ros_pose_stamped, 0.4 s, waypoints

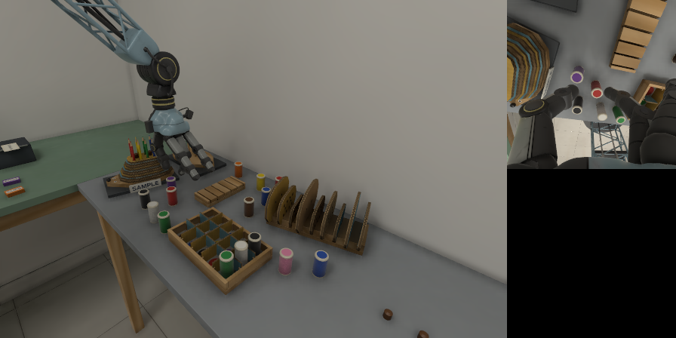R 729 265 114, 0 -4 -100, 5 -100 4, 45, tips 0 -35 176, 30 124 157, 0 33 178, -30 125 157. Base. Camera 291 -358 477, 72 53 -45, 60 -80 2
pose: {position: {x: 0.7286, y: 0.2645, z: 0.1140}, orientation: {x: 1.000, y: 0.024, z: -0.002, w: 0.019}}
gripper: {position: 0.0455}
thumb: {thumb_x: 0.0000, thumb_y: -0.0353, thumb_z: 0.1760}
index: {index_x: 0.0303, index_y: 0.1240, index_z: 0.1574}
middle: {middle_x: 0.0000, middle_y: 0.0335, middle_z: 0.1781}
ring: {ring_x: -0.0303, ring_y: 0.1248, ring_z: 0.1569}
base: {forward: 0.0000, left: 0.0000, turn_left: 0.000}

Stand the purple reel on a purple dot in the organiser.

pose: {position: {x: 0.7355, y: 0.2984, z: 0.0893}, orientation: {x: 0.998, y: 0.062, z: 0.001, w: 0.015}}
gripper: {position: 0.0462}
thumb: {thumb_x: 0.0000, thumb_y: -0.0354, thumb_z: 0.1759}
index: {index_x: 0.0303, index_y: 0.1237, index_z: 0.1577}
middle: {middle_x: 0.0000, middle_y: 0.0338, middle_z: 0.1780}
ring: {ring_x: -0.0303, ring_y: 0.1249, ring_z: 0.1572}
base: {forward: 0.0001, left: 0.0000, turn_left: 0.000}
